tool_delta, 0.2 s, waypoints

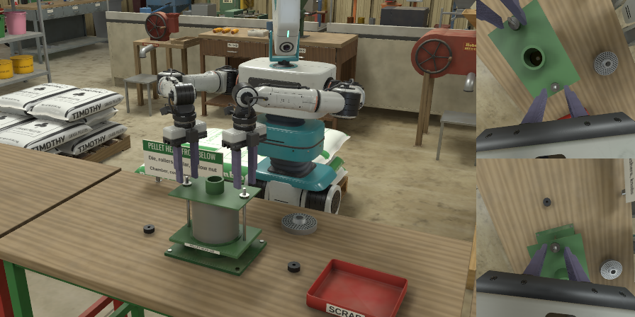R -161 644 1482, 0 100 0, 76 0 65, 44. L 14 625 1395, 0 100 0, 76 0 65, 44. Base. Camera 879, 0 37 93, 100 1 0

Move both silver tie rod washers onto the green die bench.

R500499515500500500500 L500500531500500498500 B500500500
